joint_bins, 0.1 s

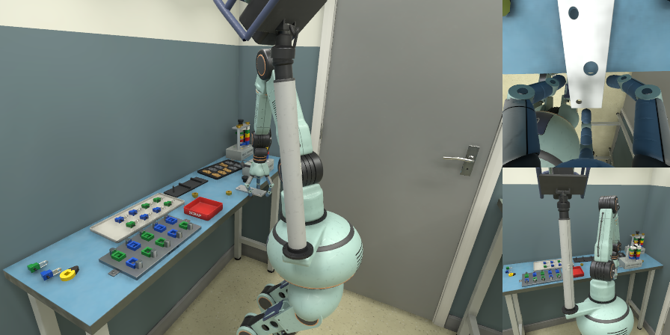R joints 41 14 140 16 21 66, 211 -205 10, -1 0 -100, -53 -85 0, 70, tips 0 -43 146, 37 21 146, -38 22 147. Torso joints 244. Base. Camera -291 897 597, 41 -84 -36, -89 -45 3

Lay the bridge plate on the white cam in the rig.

128 128 128 128 128 128 110 128 128 128 127 128 128 129 127 128 128 128 128 128
